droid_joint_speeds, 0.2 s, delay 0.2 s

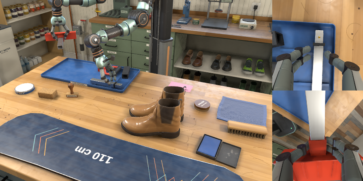R joints 52 -15 44 -14 -98 27, 646 -107 1061, 0 -8 -100, 96 -29 2, 31, tips 0 -24 144, 12 24 146, -12 24 146. L joints 37 10 47 -12 -96 -149, 538 407 941, -24 31 -92, 79 61 0, 33, tips 0 25 145, 12 -25 146, -12 -24 146. Torso joints 908. Base. Camera 1012 1444 1550, -45 -73 -51, -85 53 0

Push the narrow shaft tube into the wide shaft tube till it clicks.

[0.00, 0.00, 0.00, 0.00, 0.00, 0.00, 0.87, 0.000, 0.000, 0.000, 0.000, 0.000, 0.000, 0.000, 0.000, 0.000, 0.01, -0.01, -0.10, -0.01, 0.09, 0.02, 0.74, 0.000, 0.000, 0.000, 0.000, 0.000, 0.000, 0.000, 0.000, 0.000, 0.000, 0.000, 0.000, 0.00]
